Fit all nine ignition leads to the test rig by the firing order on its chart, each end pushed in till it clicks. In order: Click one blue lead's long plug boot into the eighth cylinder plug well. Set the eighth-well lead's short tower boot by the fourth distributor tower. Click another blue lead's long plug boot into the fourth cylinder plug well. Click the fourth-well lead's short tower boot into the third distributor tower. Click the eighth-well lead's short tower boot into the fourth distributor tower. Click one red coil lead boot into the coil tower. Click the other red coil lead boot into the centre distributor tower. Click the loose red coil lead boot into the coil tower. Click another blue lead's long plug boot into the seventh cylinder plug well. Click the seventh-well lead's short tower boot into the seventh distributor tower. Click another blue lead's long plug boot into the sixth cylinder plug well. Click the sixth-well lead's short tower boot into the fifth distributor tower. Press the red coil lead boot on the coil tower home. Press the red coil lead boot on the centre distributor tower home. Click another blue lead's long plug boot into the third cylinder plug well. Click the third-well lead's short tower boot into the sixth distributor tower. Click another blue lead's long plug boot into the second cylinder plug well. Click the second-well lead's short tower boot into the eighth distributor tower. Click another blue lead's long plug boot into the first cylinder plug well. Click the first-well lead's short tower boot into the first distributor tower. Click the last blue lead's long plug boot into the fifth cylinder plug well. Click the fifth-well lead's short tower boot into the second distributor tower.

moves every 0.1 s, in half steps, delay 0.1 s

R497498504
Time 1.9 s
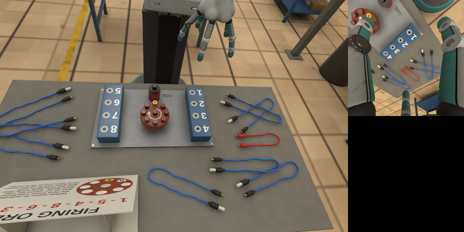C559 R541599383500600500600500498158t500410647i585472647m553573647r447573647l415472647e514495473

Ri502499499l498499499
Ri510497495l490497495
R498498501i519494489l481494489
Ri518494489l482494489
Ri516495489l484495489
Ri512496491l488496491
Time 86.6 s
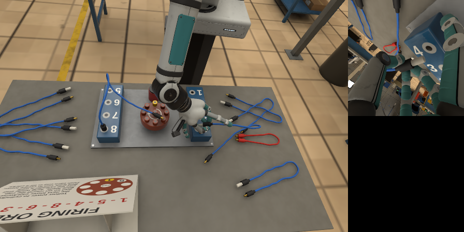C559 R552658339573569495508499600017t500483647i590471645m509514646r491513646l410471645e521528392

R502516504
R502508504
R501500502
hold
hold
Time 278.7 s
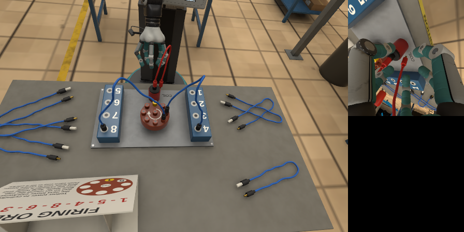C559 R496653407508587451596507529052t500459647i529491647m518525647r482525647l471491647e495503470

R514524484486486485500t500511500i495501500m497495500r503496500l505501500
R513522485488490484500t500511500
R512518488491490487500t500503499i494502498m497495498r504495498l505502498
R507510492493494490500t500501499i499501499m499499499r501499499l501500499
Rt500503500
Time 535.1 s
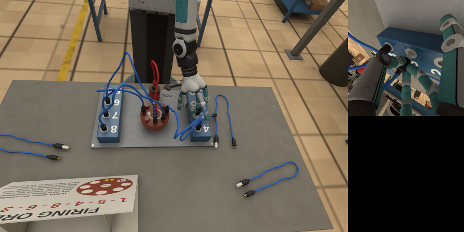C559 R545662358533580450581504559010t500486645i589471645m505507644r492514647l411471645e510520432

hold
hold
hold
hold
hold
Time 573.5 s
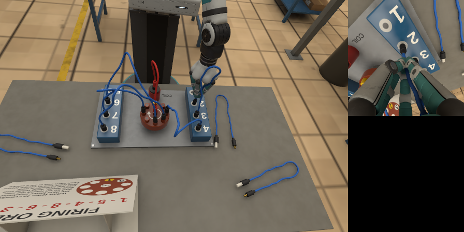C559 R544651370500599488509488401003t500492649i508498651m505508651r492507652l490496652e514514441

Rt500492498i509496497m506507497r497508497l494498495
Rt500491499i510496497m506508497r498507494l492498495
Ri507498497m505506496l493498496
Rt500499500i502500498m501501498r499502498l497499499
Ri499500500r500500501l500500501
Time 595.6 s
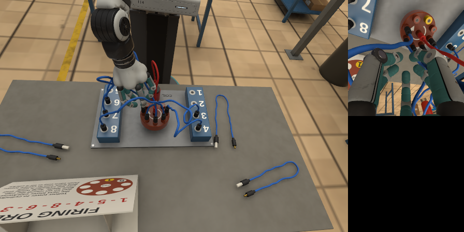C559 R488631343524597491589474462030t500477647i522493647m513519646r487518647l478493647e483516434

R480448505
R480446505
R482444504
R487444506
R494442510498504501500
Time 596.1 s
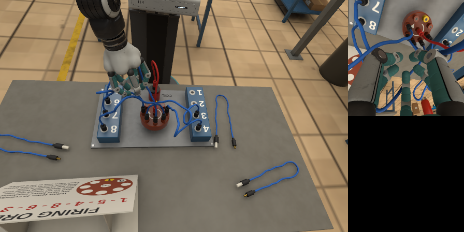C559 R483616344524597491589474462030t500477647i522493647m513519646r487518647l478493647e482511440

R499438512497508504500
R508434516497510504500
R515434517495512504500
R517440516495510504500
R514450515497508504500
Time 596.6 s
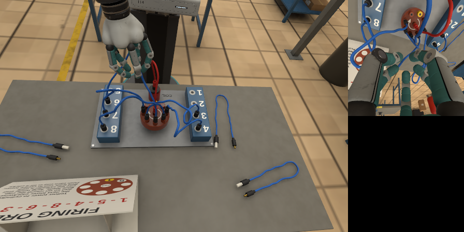C559 R486599347519597485586476454030t500477647i522493647m513519646r487518647l478493647e485503451

R507470510498506501500
R502488504
hold
hold
R524500508504512498500
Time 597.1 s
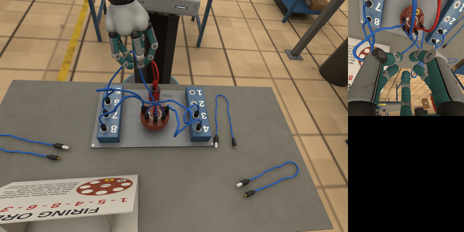C559 R487595348518597484585476452030t500477647i522493647m513519646r487518647l478493647e486502454

R554500514510526497500
R584500517514538497500
R603502519516548497500
R613506521516554497500
R614508520516556497500
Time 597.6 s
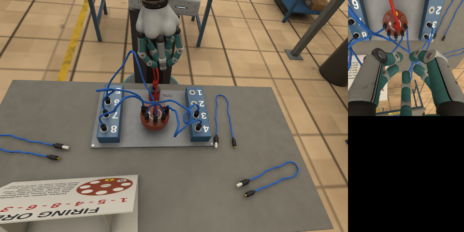C559 R507596351516598489564481425030t500477647i522493647m513519646r487518647l478493647e491502455

R614514515517556498500
R614520509516556501500
R613530503514558502500
R608536498512558503500
R606540493511558504500
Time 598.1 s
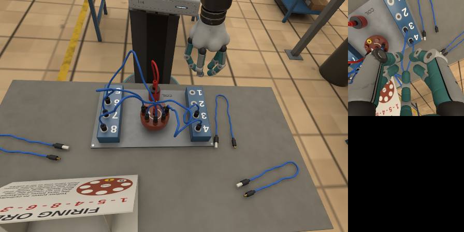C559 R542604354510599497510496401030t500477647i522493647m513519646r487518647l478493647e505507447

R604544489508558503500
R603550487506558504500
R601552488505558506500
R600550487504556507500
R596548486501554506500
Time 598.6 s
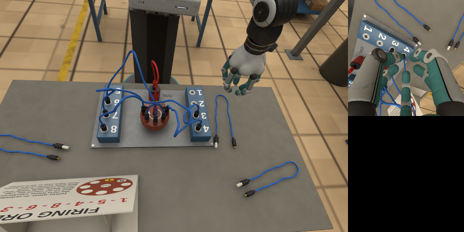C559 R571618350503600500456501410030t500477647i522493647m513519646r487518647l478493647e522523435

R579540488500546504500
R556528492499534503500
R528512498498518501500
hold
hold
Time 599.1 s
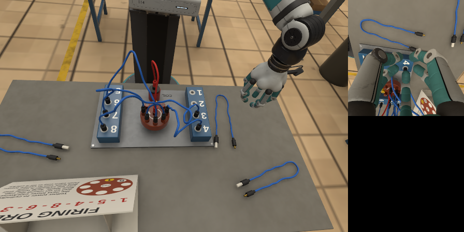C559 R584625347499600500434499425030t500477647i522493647m513519646r487518647l478493647e531534430

hold
hold
Rt500496501i505498501m502503501r498503501l495499502
Rt500481505i525492506m511516505r488516505l474492506
Rt500458506i559480501m525535506r474535506l440481501
Rt500446500i575476487m531542501r468544501l425475487
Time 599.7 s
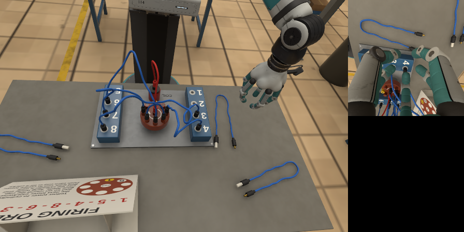C559 R584625347500600500435500424069t500457652i547485653m524534652r475534652l452485653e531534430

Rt500454495i565479476m529539495r472539495l435479477
Rt500473493i538488479r483524493
hold
Ri506498495l494498495
Rt500499500
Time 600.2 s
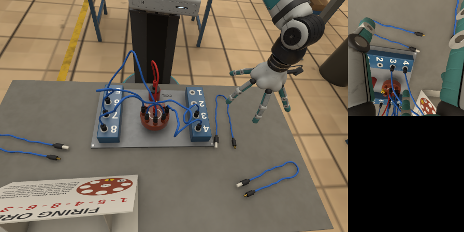C559 R584625347500600500435500424158t500410646i612464630m553572647r447572647l388464630e531534430

hold
hold
R495498503 B500501500
B500502500
R493496504 B500503500
R491498504 B501504500
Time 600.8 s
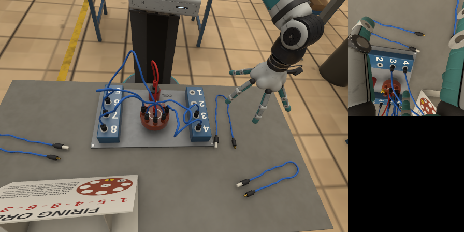C559 R584625347500600500435500424158t500410647i613464629m553573647r447573647l388464630e531534431

R487498504 B501505500
R486498503 B500506500
R484496503 B500507500
R482496504 B501508500
R481496503 B501508500
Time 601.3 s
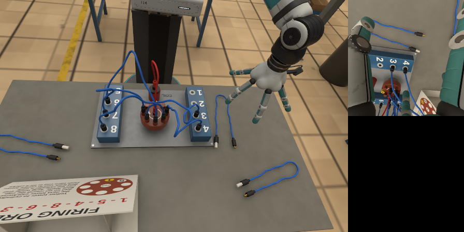C559 R584625348500600500435500424158t500410647i613464629m553573647r447573647l388464630e533531431

R479498503 B501509500
R478498504 B501510500
R478496504 B500511500
R475498503 B500512500
R471496505 B501513500
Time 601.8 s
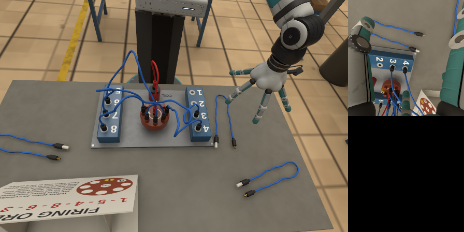C559 R584625347500600500435500424158t500410647i613464629m553573647r447573647l388464630e536528431

R471498505 B501513500
R471498505 B501514500
R470498506 B501514500
R469496504 B501515500
R467496505 B501515501
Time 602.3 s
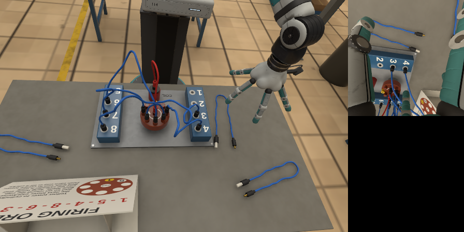C559 R584625348500600500435500424158t500410647i613464629m553573647r447573647l388464630e540524432

R467498505 B501516501
R467498505 B502516500
R466498503 B502516500
R464498504 B501517500
R465496506 B501517500
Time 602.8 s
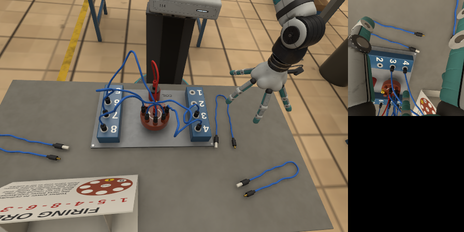C559 R585625347500600500435500424158t500410647i613464629m553573647r447573647l388464630e545521432

R466496508 B501517500
R465498506 B501517500
R464498504 B501517500
R464498504 B501517500
R465498506 B501517500
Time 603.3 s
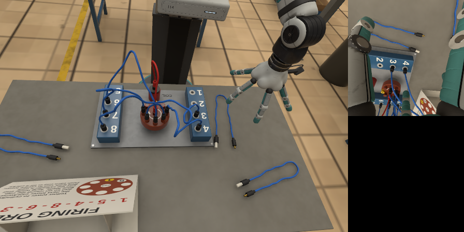C559 R585625348500600500435500424158t500410647i613464629m553573647r447573647l388464630e550518433

R467498505 B502516500
R467496505 B502516500
R466498503 B501516500
R467498505 B501516500
R468496507 B501515500
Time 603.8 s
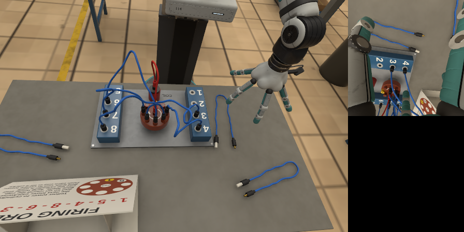C559 R585625347500600500435500424158t500410647i613464629m553573647r447573647l388464630e555515434

R470498506 B501515500
R470498503 B501515500
R470498503 B501514500
R473498504 B501513501
R473498504 B501512501
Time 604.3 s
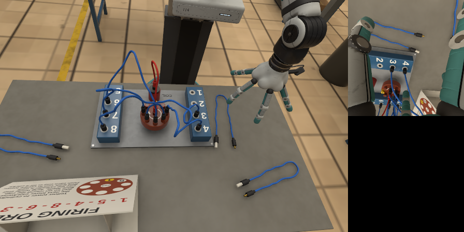C559 R585625347500600500435500424158t500410647i613464629m553573647r447573647l388464630e559514434

R476498505 B501512500
R476498505 B500511500
R478498504 B500510500
R479496503 B501509500
R481498503 B501509500
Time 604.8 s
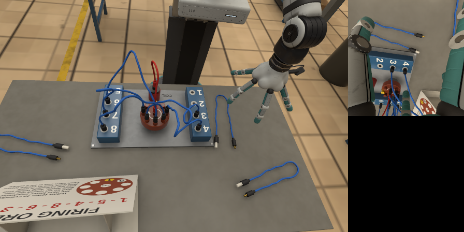C559 R585625348500600500435500424158t500410647i613464629m553573647r447573647l388464630e563512434

R484500503 B501508500
R487498504 B500507500
R487496504 B500506500
R487496504 B500505500
R490498503 B501504500
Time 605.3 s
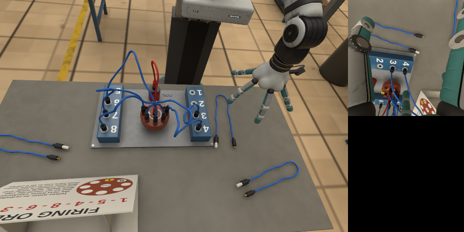C559 R586625348500600500435500424158t500410647i613464629m553573647r447573647l388464630e565512435

R494498501
R496498500 B500501500
R495498503
hold
hold
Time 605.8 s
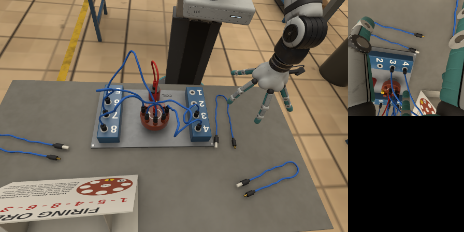C559 R586625348500600500435500424158t500410647i613464629m553573647r447573647l388464630e566512435

hold
R496510491502502499500t500503500m499498500r501498500
R493520481502504499500t500506500m497495500r504495500
R490530476504506498500t500509500m495493500r505493500
R489532474504508498500t500510500m494492500r506492500
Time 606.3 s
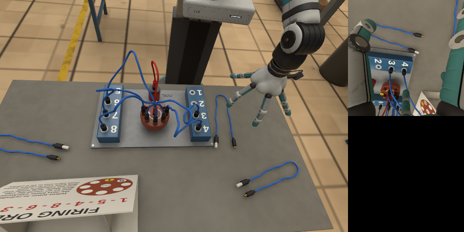C559 R585629344500600502433501426151t500416647i613464629m549568647r451568647l388464630e566516430

R487538473504508498500t500509500m494492500r506492500
R487540473503508496500t500507499m494492499r506491499
R486544471505508496500t500505499m494492499r506491499
R484546472505508496500t500505500m494492500r506491500
R483548475505508497500t500507500m494492500r506491500
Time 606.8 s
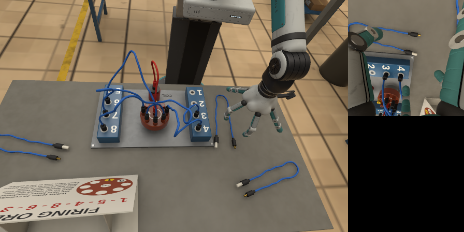C559 R582641336503600506427507432122t500428646i613464629m540555647r460554646l388464630e565527419

R484548477505510497500t500508500m493491500r507491500
R482550477505510496500t500508500m493491500r507491500
R480552481505510496500t500508500m493491500r507491500
R480550486505510496500t500508500m493491500r507491500
R481548489503510496500t500508500m493491500r507490500
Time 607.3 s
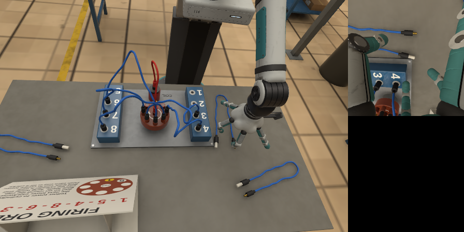C559 R577656330508599512421513440091t500441646i613464629m530542647r470541646l388464630e562541410

R482546491504508498500t500508500m493490500r507490500
R483544493505508497500t500509500m493490500r507491500
R482542495505508496500t500510500m493490500r507491500
R482538500503506496500t500511500m497496500r503496500
R485532501504504498500t500511500m497496500r503496500
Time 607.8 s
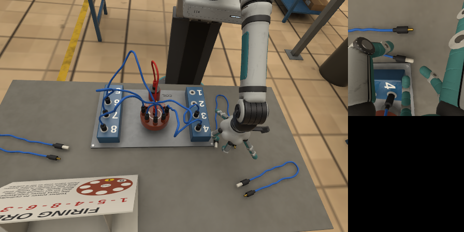C559 R573668328511598516418518446060t500455647i613464629m520528647r480528647l388464630e559552405

R489528501504504498500t500511500
R492526502t500501499m498497499
R495524503t500507497i498500501m495493497r505493497l501500501
R497522504t500503500i500500499m500499500r500499500l499500499
R499522503t500502501i501500499m501501501r499501501
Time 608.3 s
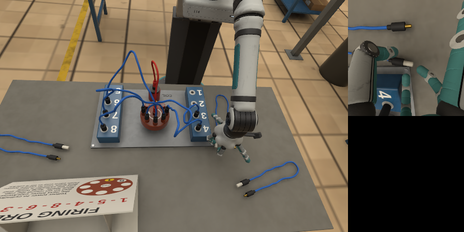C559 R571676328512598517417520448044t500467645i611464631m517523645r483523645l388464630e558558403

R502518504t500501501
R504514505t500504499i499500501m497497499r502497499l500500499
R509508505t500502500i500500501m500501500r499501500l498499498
R513504505t500500501m501501500r499501500l497499497
R514502506
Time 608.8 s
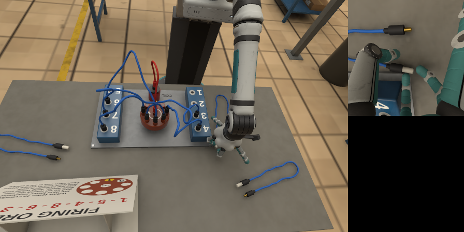C559 R574680328512598517417519448046t500468646i613463629m518525646r482525646l389464631e559561402

R512504507l498499498
R514506506l498499498
R515506508
R517504507l500500499
R514498506
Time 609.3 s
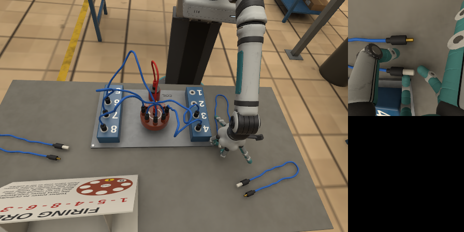C559 R578681329512598517417519448048t500468647i612464630m519526647r481526646l387464629e562561402

R505488506
R499478503
R500466504l500500501
R504460509
R510454511l500500501
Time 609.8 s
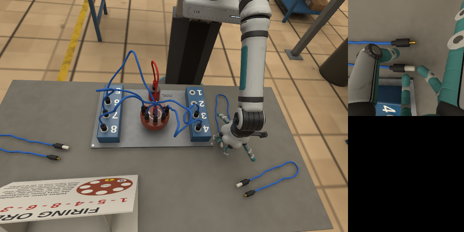C559 R579675330512598517417519448048t500468647i612464631m519526647r481526646l387463629e562555404

R512456512
R508470507
Rl499499499
hold
hold
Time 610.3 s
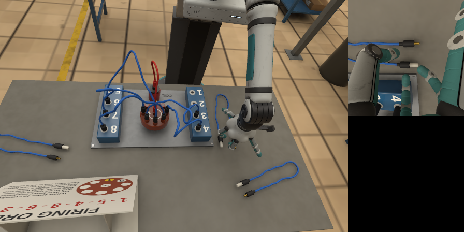C559 R581669332512598517417519448048t500468647i612464631m519526647r481526646l388463630e563551405

R493502512495518504500t500502500m499499500r501499500l499500499
R485508525492534511500t500505500m497496500r503496500
R481512534487548515500t500505500
R481514538486556518500t500505500m497496500r503496500
R484512535487550515500t500505500m497496500r503496500
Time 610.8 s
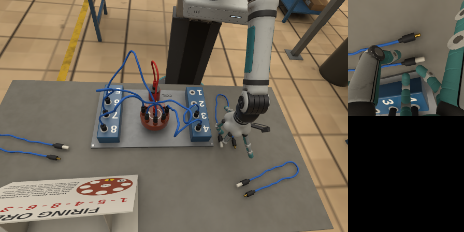C559 R578672338506600506403507478038t500473647i612464631m516522647r484522647l389464631e564541410

R486510527488538512500t500501500m499499500r501499500
R493504517493522508500t500506497i500500499m497496498r503496498l500500499
R497500508t500501500i501499499m499499500r501499500l498500498
Rt500504499m498497499r502497499l498500498
Rt500509496i499500500m495493496r505493496l500500499
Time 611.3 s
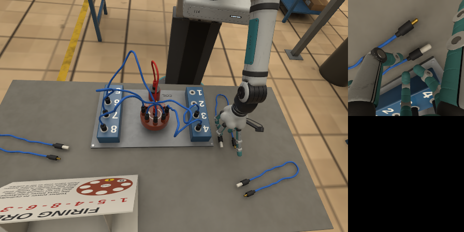C559 R576674341500600500400500497030t500478646i610464632m514519646r486519646l390465632e565537412

R497500499t500516492i496502504m491488493r509488493l503501503
R491510487500502500500t500496502i502500498m501502502r499502502l498499498
R486522476502504499500l493498494
R485530478i503499497l495498495
R490528485500502500500i504499496l497499497
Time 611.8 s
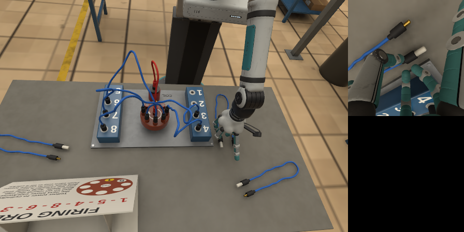C559 R574678337500600501400500498027t500478646i610465632m512517646r487517646l388464630e564544409

R495526494
R497524499
R498514501
hold
Rm501501500
hold
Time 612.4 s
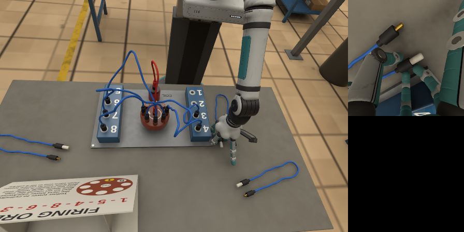C559 R573683336500600500400500499029t500478646i611465631m513518646r487518647l388464629e564548407

Rt500501500i502499498m500499500r501499500
Rt500505500m497495500r503496500
Rt500508500m495493500r505493500
Rt500510500m494492500r506492500
Rt500503498m498498498r502497498l501500501
Rt500507494i499500501m497495495r504495495l506502505
R497502504t500511492i495501504m495492493r506492493
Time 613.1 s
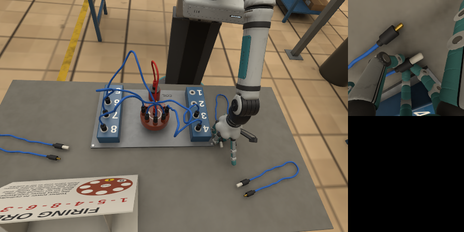C559 R573683336500600500400500499019t500482646i610464632m510514646r490514646l389464631e564548407

R497492504i493502506r505493495l506502505
R497478504i493502505r504492496l506502505
R499458503i494502505m496493496l506502505
R499444503i495502504l506502504
R498440501i494502504l506502504
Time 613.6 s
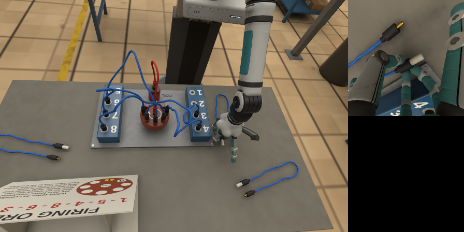C559 R573675336500600500400500499017t500483646i602467639m509513645r491514646l398467638e564542409

R498448501i498501502l507502504
R498468501l507502504
Ri499500500l506502504
Ri499500501r504492495l505502503
hold
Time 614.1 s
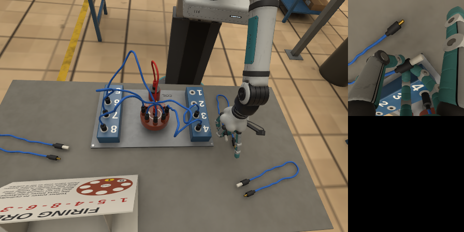C559 R573669336500600500400500499017t500483646i598468641m509514645r490514646l407470644e563538411

R499496503500502500500i498501501m497492496l501500500
R502490504505514496500i500500499l501500500
R504486503511528490500i500500499l501500500
R505482502514538487500i497501501l502501501
R508482503517544485500i494502503
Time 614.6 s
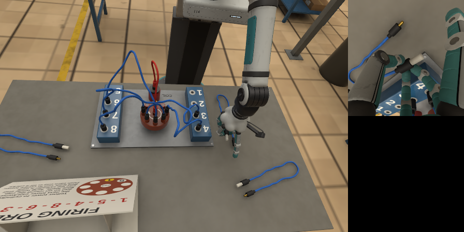C559 R575666336507600506402505518017t500483646i596469641m510513645r491514646l410471645e562539411

R508480503519546484500i493502504
R508480503519544484500
R506478504519542484500
R505480506521542483500
R501484506521542483500
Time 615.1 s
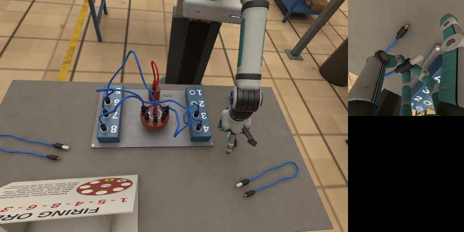C559 R578661337526595518419511558017t500483646i589471645m510513645r491514646l411471645e557542409

R496488506521544483500r503491496
R493490508519544484500
R491492509519544484500
R488494508519544484500
R487496509519542484500
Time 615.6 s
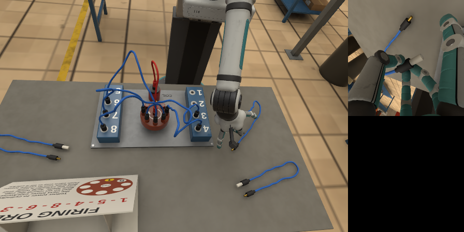C559 R577659338548586519452507588017t500483646i589471645m510513645r491514646l411471645e550543408

R487498509519540484500
R486502507515534486500
R480516505509520491500
R477528502m498493497r502490495
R476532501
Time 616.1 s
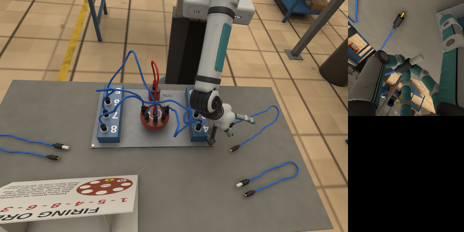C559 R573662339560579515476500597017t500483646i589471645m509513645r491513646l411471645e544546407

R478532500
R487518500
R495506503
hold
hold
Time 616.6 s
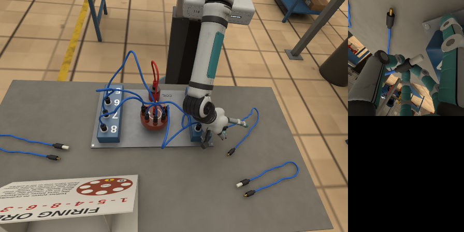C559 R570666339559579515475500597017t500483646i589471645m509513645r490513646l411471645e542550406

hold
hold
hold
hold
hold
